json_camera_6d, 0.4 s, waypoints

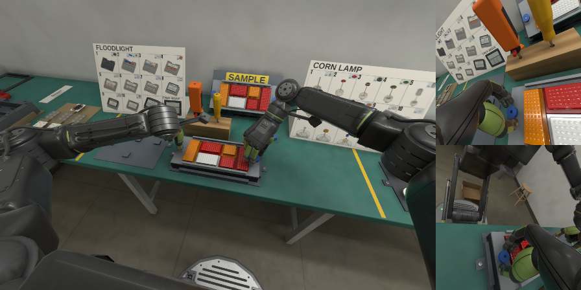R 132 39 570, -1 66 75, -77 47 -43, 28, tips 15 25 125, 23 68 125, 6 69 126, -9 40 66, -21 39 60. L -140 -1 605, 1 67 74, 28 71 -64, 28, tips 15 -26 125, 24 -69 125, 7 -68 125, -10 -41 66, -21 -39 60. Base. Head 12 48. Camera 512, 0 -67 -75
{"right": {"position": [0.132, 0.039, 0.570], "rotation": [0.633, 0.583, -0.509, -0.774, 0.467, -0.427], "gripper": 0.028, "thumb": [0.015, 0.025, 0.125], "index": [0.023, 0.068, 0.125], "middle": [0.006, 0.069, 0.126], "ring": [-0.009, 0.040, 0.066], "little": [-0.021, 0.039, 0.060]}, "left": {"position": [-0.140, -0.001, 0.605], "rotation": [0.959, -0.214, 0.183, 0.282, 0.711, -0.644], "gripper": 0.028, "thumb": [0.015, -0.026, 0.125], "index": [0.024, -0.069, 0.125], "middle": [0.007, -0.068, 0.125], "ring": [-0.010, -0.041, 0.066], "little": [-0.021, -0.039, 0.060]}, "base": [0.000, 0.000, 0.000], "head": [0.210, 0.839]}

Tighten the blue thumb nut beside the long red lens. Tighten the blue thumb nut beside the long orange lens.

{"right": {"position": [0.131, 0.040, 0.571], "rotation": [0.908, 0.317, -0.276, -0.420, 0.678, -0.603], "gripper": 0.028, "thumb": [0.015, 0.025, 0.125], "index": [0.023, 0.068, 0.125], "middle": [0.006, 0.068, 0.125], "ring": [-0.009, 0.040, 0.065], "little": [-0.021, 0.039, 0.060]}, "left": {"position": [-0.140, 0.001, 0.606], "rotation": [0.918, -0.293, 0.268, 0.397, 0.682, -0.613], "gripper": 0.027, "thumb": [0.015, -0.025, 0.125], "index": [0.024, -0.068, 0.125], "middle": [0.007, -0.068, 0.125], "ring": [-0.010, -0.041, 0.065], "little": [-0.021, -0.039, 0.059]}, "base": [0.000, 0.000, 0.000], "head": [0.211, 0.839]}
